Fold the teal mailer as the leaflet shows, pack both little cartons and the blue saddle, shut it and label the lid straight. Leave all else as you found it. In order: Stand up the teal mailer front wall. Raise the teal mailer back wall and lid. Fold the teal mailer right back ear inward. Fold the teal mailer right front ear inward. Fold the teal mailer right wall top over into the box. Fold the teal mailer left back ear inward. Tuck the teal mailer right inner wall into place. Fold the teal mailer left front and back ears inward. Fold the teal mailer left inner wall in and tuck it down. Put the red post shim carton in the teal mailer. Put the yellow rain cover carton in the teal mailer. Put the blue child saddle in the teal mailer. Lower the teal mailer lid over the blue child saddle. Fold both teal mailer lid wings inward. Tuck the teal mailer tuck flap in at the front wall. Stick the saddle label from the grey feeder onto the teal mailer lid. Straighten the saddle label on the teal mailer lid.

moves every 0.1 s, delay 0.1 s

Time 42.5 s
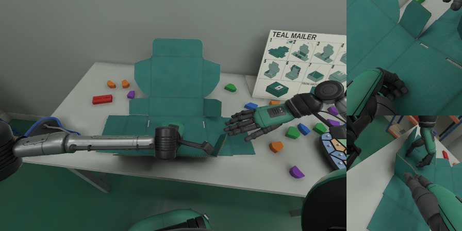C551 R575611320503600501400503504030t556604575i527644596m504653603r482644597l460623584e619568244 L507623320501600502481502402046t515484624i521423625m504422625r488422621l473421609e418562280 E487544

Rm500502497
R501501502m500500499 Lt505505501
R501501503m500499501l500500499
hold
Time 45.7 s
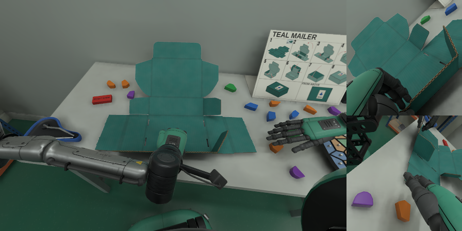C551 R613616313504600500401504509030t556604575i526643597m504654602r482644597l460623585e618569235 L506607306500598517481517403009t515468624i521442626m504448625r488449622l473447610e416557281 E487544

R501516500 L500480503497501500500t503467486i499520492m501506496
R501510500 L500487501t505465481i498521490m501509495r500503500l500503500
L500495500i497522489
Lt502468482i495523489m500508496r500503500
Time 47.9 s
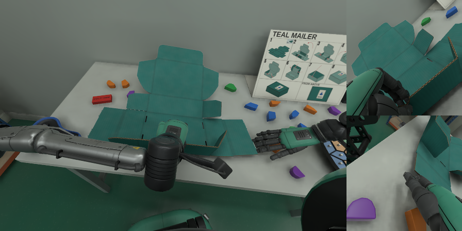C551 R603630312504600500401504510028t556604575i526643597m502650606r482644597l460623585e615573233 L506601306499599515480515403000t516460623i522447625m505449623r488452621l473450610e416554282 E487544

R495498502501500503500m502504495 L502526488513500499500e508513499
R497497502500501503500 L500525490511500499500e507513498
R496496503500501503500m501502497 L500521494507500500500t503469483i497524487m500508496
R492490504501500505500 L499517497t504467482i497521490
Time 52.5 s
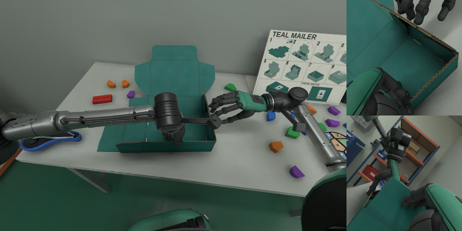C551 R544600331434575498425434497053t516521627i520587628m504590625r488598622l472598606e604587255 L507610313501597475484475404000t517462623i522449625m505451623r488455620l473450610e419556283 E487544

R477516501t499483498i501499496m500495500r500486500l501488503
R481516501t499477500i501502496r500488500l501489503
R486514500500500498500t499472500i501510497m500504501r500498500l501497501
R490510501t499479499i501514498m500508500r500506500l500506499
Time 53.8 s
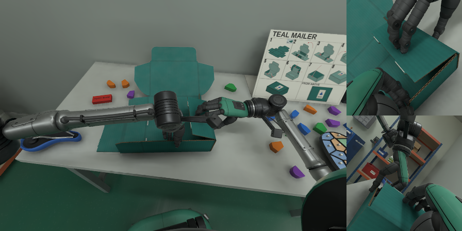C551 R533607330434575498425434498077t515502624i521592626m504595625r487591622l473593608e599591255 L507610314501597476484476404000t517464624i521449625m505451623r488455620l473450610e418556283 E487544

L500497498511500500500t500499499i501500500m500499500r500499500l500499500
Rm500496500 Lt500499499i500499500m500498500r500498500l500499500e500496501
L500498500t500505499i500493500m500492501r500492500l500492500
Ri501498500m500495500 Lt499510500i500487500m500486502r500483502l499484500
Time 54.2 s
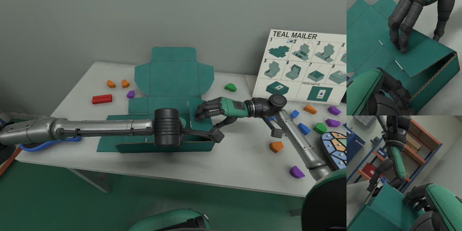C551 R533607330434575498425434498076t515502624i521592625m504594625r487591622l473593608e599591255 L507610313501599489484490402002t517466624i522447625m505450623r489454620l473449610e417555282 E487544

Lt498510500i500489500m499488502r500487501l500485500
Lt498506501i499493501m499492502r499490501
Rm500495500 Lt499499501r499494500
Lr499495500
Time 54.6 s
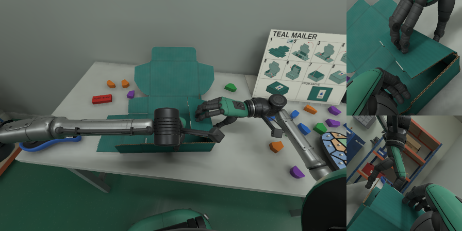C551 R532607330434575498425434498075t515502624i522591625m504593625r487591622l473593608e599591254 L507609313501599489484489402026t516476624i522435625m505436625r488438621l473432610e417555282 E487544

Ri499499501 L497491500i500499500m500499500r500497500l500499500
L490472500
Rm499495500 L479461505499499500500m500499500r500499500l500499500
Rt500500501 L467467514497498498500
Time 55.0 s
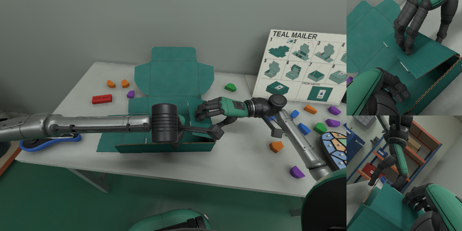C551 R532607330434575498425434498074t515502624i521591626m504592625r487591622l473593608e599591254 L505605313501599489484490402025t515473625i521433626m504434626r488433621l473431610e415553282 E487544

L458482524494497495500e465488481
L451499533492496493500
Ri500500499 L448509539491495493500
Rm501496500 L448513540491494493500
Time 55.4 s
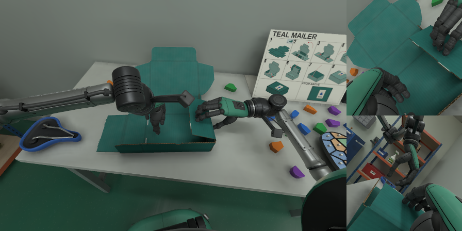C551 R533607330434575498425434498074t515502625i521591626m503591625r487591622l473593608e599591255 L489596322507598482488483402026t515473625i521433626m504433626r488432621l473431610e402548275 E487544

L448513540491494492500
Rm501497501 L448513540491495492500
Ri500501500 L447513539491495492500
L448513539491494493500e503501502
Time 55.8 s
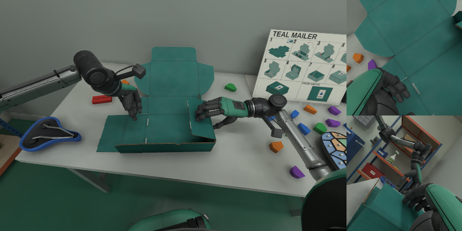C551 R533607330434575499425434498074t515502625i521591625m504591625r487591622l473593608e599591254 L468601338520593470493471405026t515473625i521433626m504433626r487432621l473431610e395550268 E487544

Rm500497500 L452516540492495493500e511502510
L459518542493496494500
L471523542495497496500
L487526540
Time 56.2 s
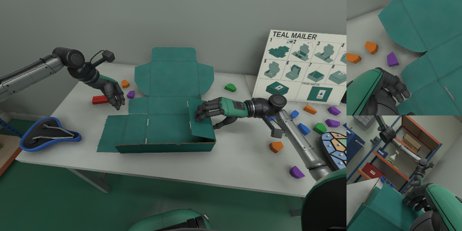C551 R533607330434575499425434498074t515502625i521591625m504591626r487591622l473593608e599591255 L448607355532586461495460408026t515473625i521433626m504433626r487432621l473431610e400552272 E487544

Rm500498499 L498525534500499500500
L501516520
Rm500498500 L501506507
hold
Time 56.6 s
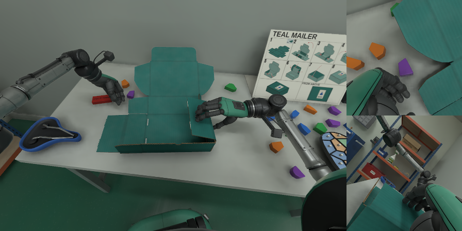C551 R532607330434575498425434498074t515502625i521591625m504591625r487591622l473593608e599591254 L445616368535584459495458410026t515473625i521433626m504433626r487432621l473431610e417554282 E487544

hold
Rm500498500 L508504501500500501500i500501500r500501500l500501500
L518507502t500498500m500501500r500502500l500502500
L525507502500499501500i500502500m500502500
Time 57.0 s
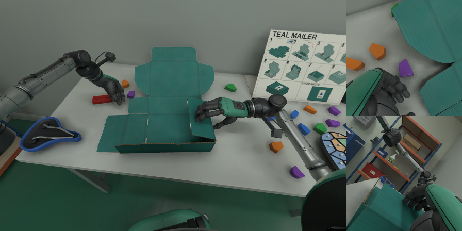C551 R533607330434575499425434498074t515502625i521591625m504591625r487591622l473593608e599591255 L446617368534585460496458409025t515473625i521433626m504433626r487433621l473431610e418554283 E487544

L527503502t500497500i500502500m500503500r500502500l500502500
Rm500498500 L528501502t500494498i500503499m500502499
L526500502t500498500i500503500m500503500r500502500l500503500
L517500501500500499500t500495498i500503499m500502499r500503500
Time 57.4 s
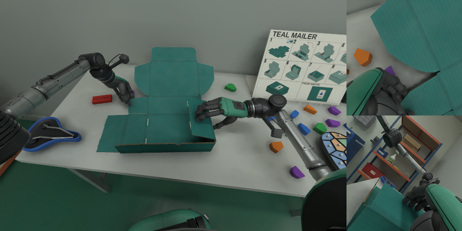C551 R533607330434575498425434498074t515502625i521591625m504591625r487591622l473593608e599591254 L457619369534585460497458409019t515470624i521436625m504436625r488435621l472433610e422555284 E487544

L506499501t501486496i499507498m500504499r500505500l500504500
L500499501500499498500t500498500i500503500m500503500
Rm500498501 L499498501500499498500t500497500i500502500m500501500r500504500l500504500
L499498500500499498500t501486494i500508497m500504498
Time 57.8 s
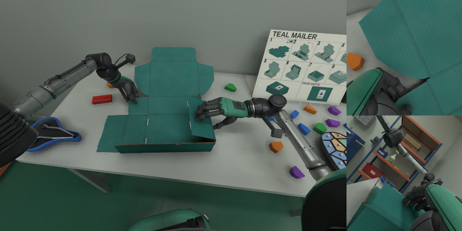C551 R533607330434575498425434498074t515502625i521591625m504591625r487591622l473593608e599591254 L461618370535585460497458409006t516461622i521441624m504440625r488440621l472437610e425555285 E487544

Rt500499500i500502501m500501501r500502500l500502499 L500498500500499498500t504469484i499518493m500510496r500504500l500504500
R501499500500499500500i500502500 L500499500500499498500t504471484i499518492
R503498500500499501500t500497500i500502500m501502500r500503500l500503499 L500498500501498497500t503475487i499521491l500503500
R504497501m501502500 L499497496506496495500i499522490m501508496r500502500e472504487
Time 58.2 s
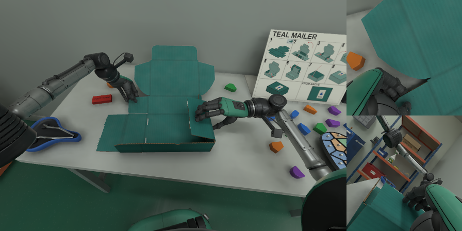C551 R533607330434575498425434497077t515501625i521593626m504593626r487593622l473593608e599591255 L461618370538583460497458409000t517455620i521441625m504444623r488444621l472442610e424556285 E487544

R504497501500500501500r500502500 L498496492511493494500i497523490m501509496r500502500l500502500
Rm500501500 L498495487514491492500i497524490m500510496r500502500l500502500
L499494487515490491500t502476487r500502500
L500495487514490491500
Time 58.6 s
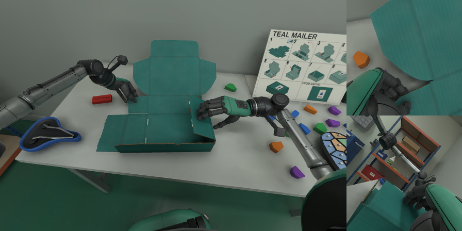C551 R534606330433574498426433497081t515499625i521594625m505595626r487595622l473596607e599591255 L461616368548584475503470405000t517454620i522441625m504444624r487446622l472444610e410558277 E487544

Rm499500500 L501495487513491492500i499523489r501506498
L501498491508494495500
Rm499499499 L501500496
Li500524488r500502499
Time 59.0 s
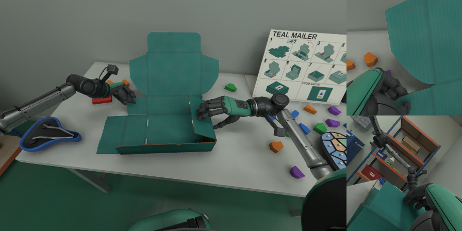C551 R534606330433574498426433497081t515499625i521594625m504595626r487595622l473596607e599591255 L461614364558582496512486402000t515454621i520442625m503445624r488448621l472445610e398561266 E487544

L501502500500500499500
hold
hold
Ri500501500m500499501 L503500492503491501500
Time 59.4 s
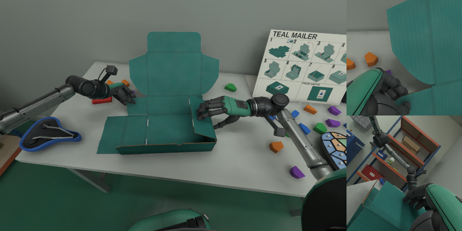C551 R534606330433574498426433497081t515499625i521594625m504595625r487595622l473596607e599591255 L461614364558581496512487402000t516454621i521442625m503445624r487448622l472445610e398561265 E487544

L504498483506482503500t503477487m501510495
L506497477508477503500
R499500500500500499500t500501500i500498500m500498500r500498500l500499501 L507498478508476502500
R498503501500499496500t500503500e505495503 L508499480508476501500t502477488r501504498
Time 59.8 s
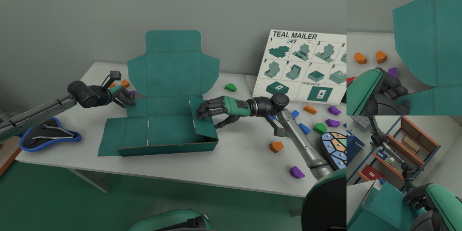C551 R534606330433574498426433497081t515499625i521595625m504594625r487595622l473596607e599591255 L462612359555583513532494405000t516454620i521442625m503445624r487447622l472445610e394563260 E487544

R496505501500499494500t500514501i500493501m500496500r500496500l500497501 L508501481508476501500
R495506501500499492500t501520500i500489501m500494500r500494500l500496502 L510505481508476500500
R494505501500498493500t500512500i500494500m500496500 L512509480508476500500t502478489m502511494r501506497
R494504501500499495500t500504500i500499500m500499500 L513511480507476499500t504475485i498520491m502508496r501506497e523527500
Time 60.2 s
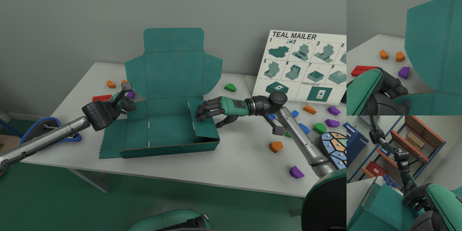C551 R534608331438579497421438496073t515503625i521590626m504592625r487591622l473593608e601589257 L464611353544580540561505421000t516454620i521442625m503444624r487446622l472445610e396572255 E487544

Rt499502500i500502500m500501500 L513514482506477499500
L512516485504481498500
L510518487502484498500
L509519489501486498500m500511495r501508497
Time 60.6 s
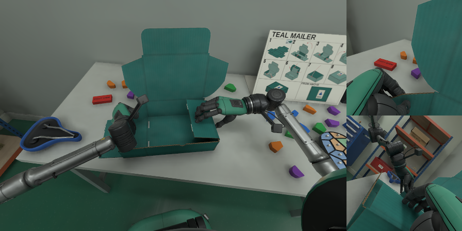C551 R533608331442582497418442495073t515502625i521590626m504591625r487588622l473591609e601588259 L467611346529574560582512445000t517452619i516442625m505442625r487442623l472445610e404581255 E487544

Rt500504501 L508519492500488498500
L505517497499492498500
Rt500506500i500496500m500497500r500498500l500498501 L502515501
R498502502i500496500l500497501
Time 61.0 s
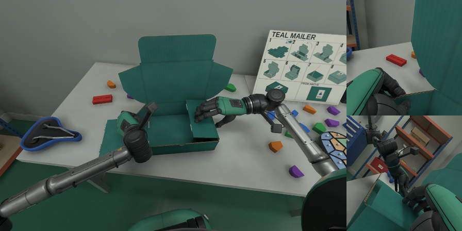C550 R533608331442582497418442495074t515502625i521591626m504592625r487588622l473591609e601588259 L470613342521571567590513459000t517453619i516442625m504442625r487442623l472445610e410586255 E487544

Rt500506500
Rl500499500
R498503502500499498500
R498507502500497488500
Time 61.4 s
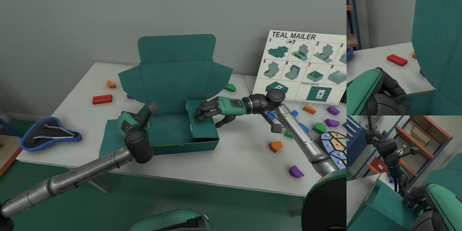C550 R533608331442582497419442495072t515503624i521590626m504590625r488586622l473587610e601588259 L470613342520571568590513459000t517452619i516442625m504442625r487442623l472445610e411586255 E487544

R499510501501496479500
R498511501502497476500t500506500i500496500m500496500r500497500l499502499
R498511502502499480500l499501499
R499507502501500488500t500504500i500495500m500496500r500496500l499500499
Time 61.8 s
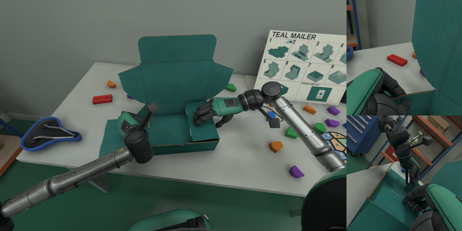C550 R533612331464593497407464490065t515508625i521589626m504589625r488586622l473584611e605583263 L470613342520571568590513459000t517453619i516442625m504442625r487442623l472445610e411586255 E487544

Rt500505500i500495500m500496500r500496500l499499498
Rt500497500i500499500m501499501r500503500l500503499
Rl500506498
Rt500495500i501500500l500506499
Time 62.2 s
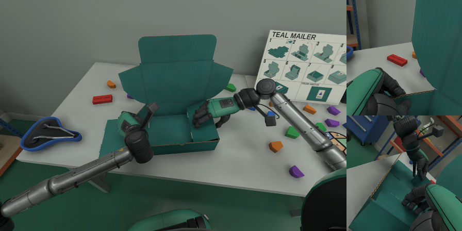C550 R534613331474596498404474490059t515512625i521585626m504585625r488582622l473582610e606581265 L470613342521571568590513459000t517453619i516442625m504442625r487441623l472445610e411586255 E487544

Rt500498500l500504499
L500501502500500500500
hold
hold
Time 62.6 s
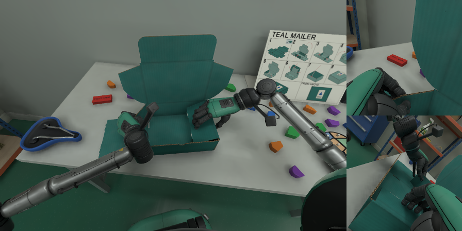C551 R534613331474596498404473490064t515507625i521586626m504586626r488586622l473588609e606581265 L470612341521571568590513459000t517453619i516442625m504442625r487442623l472445610e411586255 E487544

hold
Rm499499500
Rm499499499
Ri499500499 L499506502498499499500
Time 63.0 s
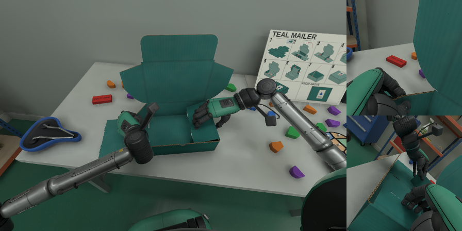C551 R534613331473596498404473490064t515507625i522586626m504586626r488586622l473589609e606581264 L470612341521570568590514459000t517453620i516442625m504442625r487442623l472445610e411586254 E487544

R499501501 L498513502496499499500
L497520503495499499500
L498520504495499499500
Ri500499501
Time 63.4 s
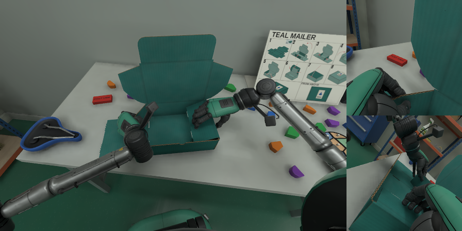C550 R533613331473596498404473490064t515507625i521586625m503586625r488586622l473589609e606582265 L470613342521571567590512459000t517453619i516442625m504442625r487442623l472445610e411587255 E487544

L498517504496499499500
Rm501499501
R499502503499500499500t500502499r500498500l500497500
R499504503499500496500t500503500i500498500r500495500l500494500
R499507503500500492500t500506500i500496500m500498500
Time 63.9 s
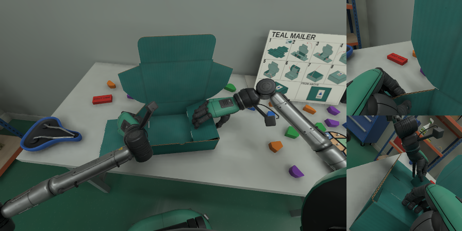C550 R533613331474596498404474490063t515508625i520586625m504586625r488586622l473587609e606582266 L469614342521572567590512459000t519453619i516442625m504442625r487442623l472445610e411587255 E487544

R499508503501500490500t500507500i500495500m500496500r500495500l500496500
R500508503501500491500t500506500i500495500
R500508503500500492500t500505500i500495500m500496500r500496500l500497500
R501508503500500493500t500505500i500495500m500496500r500496500l500496500
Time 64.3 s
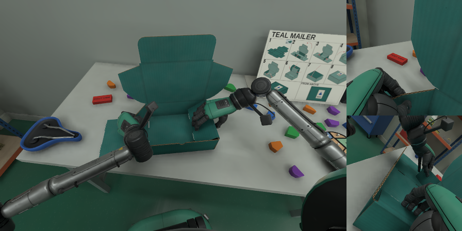C550 R534615331485599499402485490053t515514624i520582625m504583625r488580622l473581609e606580268 L469614342521572567590512459000t519453619i516442625m504442625r487442623l472445610e411587255 E487544

R501508503500500493500t500505500i500495500m500496500r500496500l500496500
R501508503500500494500t500505499i500495499m500496499r500499500l500496500
R502508503500499494500t500505499i500495499m500496499r500499500l500496500
R502508503500498494500t500505499i500495500m500496500r500499500
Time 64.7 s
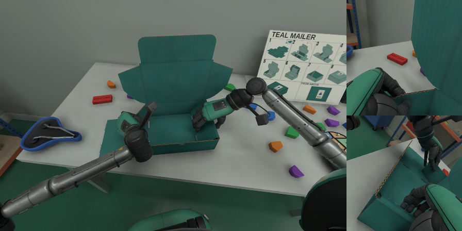C550 R535618331494600500401494490044t515518624i520577625m504578625r488576622l473576609e606579270 L469614342521572567590512459000t519453620i517443625m504442625r487442623l472445610e411587255 E487544

R502508503501496494500l500498500
R502508503501494493500t500504500i500496500m500497500r500499500l500498500
R503509503501492492500t500504500i500496500m500497500r500498500l500497500
R503509504501492492500i500496500l500497500 Lt501481490i503517493m500508496r501507497
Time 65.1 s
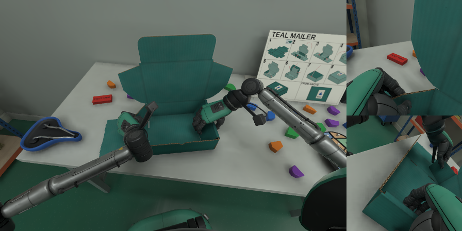C550 R536620331503600501401503484036t515523624i520574625m504574625r488575622l473573609e606578272 L469614342521572567590512459000t519453619i517443625m504442625r487442623l472445610e411587255 E487544

R502506504500494495500t500503500i500495500m500497500l500497500 Lt500493497i501505498m500503499r500502499
R501503503t500503500i500495500m500497500r500498500l500497500 Lt500501500i499500500m500499500r500499500l500499500
Rt500504499i500494499 Li499498500r500499500l500498500
Rt500505499i500493499m500497500l500497500 Lt499500499i499498500m500498500r500499500l500497500
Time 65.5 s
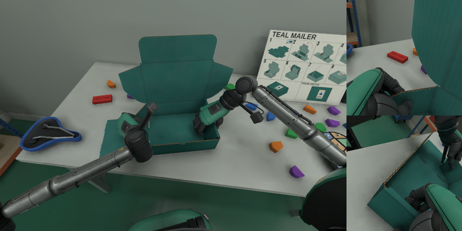C551 R537622331510599502404511476030t515527624i520572625m504571625r488573622l473569609e605578274 L469616342521573565591511459000t520455620i517442625m504441625r487441623l472445610e411587254 E487544

Rt500507499m500496500r500498499 Lt499501500i499497500m500498500r500499500l500497500
Rt500508498i500493499m500497499 L500499499500500500500t499503500i499497500m500497500r500497499l500496500
Rt501511498i500492499m500497499l500499500
Rt501513497i500492498m500496499l500498500 Lr501498499
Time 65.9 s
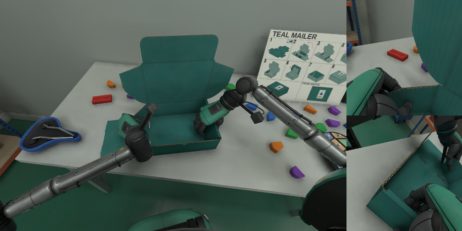C551 R538623331510599502404510476028t515527624i520570625m504569625r488570621l472566609e605578274 L469617342521573565591510459004t519458620i516439625m504438625r487437623l472441610e412587254 E487544

Rt501514496i500491498 L501499500
R500499498t501515496i500490498m500495499 L501498498501500500500
Rt501516496i500490498r500499500 L501497498r500501500
Rt501517495i500489497 Lt500499500
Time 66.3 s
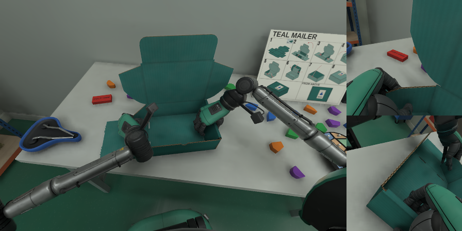C551 R538623331510599502404510476026t516528624i521569625m504568625r488570621l472565609e605578273 L469617342521573565591510459007t518459620i516438625m504437625r488435622l472439610e412587253 E487544

Rt501518494i500488497m500495498l500499500
Rt501519494i500487497m500494498r500499500 Lr499501500
Rt501520494 L495487495495504500500l501500500
Rt502521493i500486496m500494498r500499500 L488468487487510500500t499505502i501500500m500501500r500503499l501496499
